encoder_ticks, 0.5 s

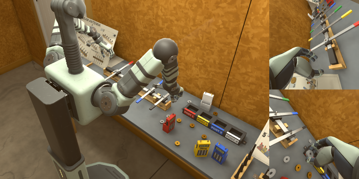R joints 150 23 -2 130 4 19 -25, 462 -258 145, 1 -1 -100, 100 9 1, 20, tips 12 21 104, 20 53 105, 6 53 105, -8 35 50. L joints 130 35 -14 81 -36 -39 -73, 520 362 130, 0 0 -100, -50 86 0, 35, tips 13 -16 104, 20 -63 105, 6 -64 106, -8 -34 56. Torso joints 781. Base. Camera -376 -762 1031, 55 53 -65, 68 -73 -2
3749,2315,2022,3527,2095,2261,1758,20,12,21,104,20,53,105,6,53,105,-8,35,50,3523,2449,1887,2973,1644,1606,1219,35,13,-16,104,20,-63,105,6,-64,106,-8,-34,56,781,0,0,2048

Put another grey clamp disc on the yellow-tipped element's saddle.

3665,2202,2187,3441,2040,2187,1684,17,12,23,105,19,53,105,5,52,105,-8,35,52,3524,2449,1887,2974,1643,1606,1219,35,13,-16,104,20,-63,106,6,-64,105,-8,-34,55,781,0,0,2048
